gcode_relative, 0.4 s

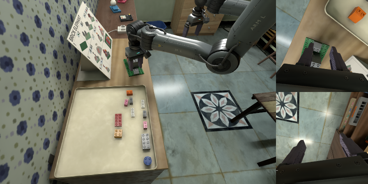R 464 6 127, 0 0 -100, 0 100 0, 94. L 385 443 83, 0 0 -100, -1 100 0, 45. Base. Camera -139 708 609, 54 -29 -79, -45 -89 3

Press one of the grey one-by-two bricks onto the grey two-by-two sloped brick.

T2 G91 G1 X-65.7 Y43.0 Z-14.5 A-0.1 B-0.2 C29.1 S45.4
